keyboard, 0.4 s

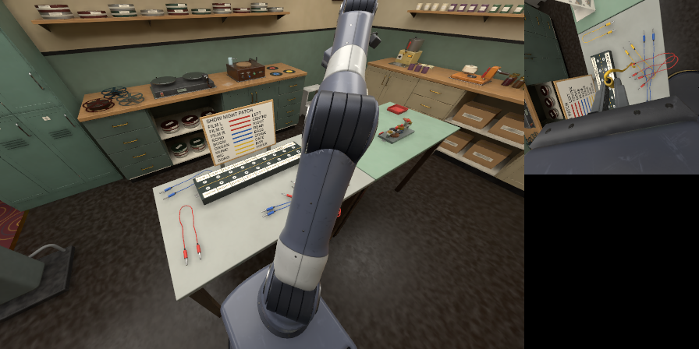R 249 224 643, 14 89 43, 54 30 -79, 13. Base. Head -31 45. Camera 762, 0 71 71, 100 0 0

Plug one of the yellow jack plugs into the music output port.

> x12
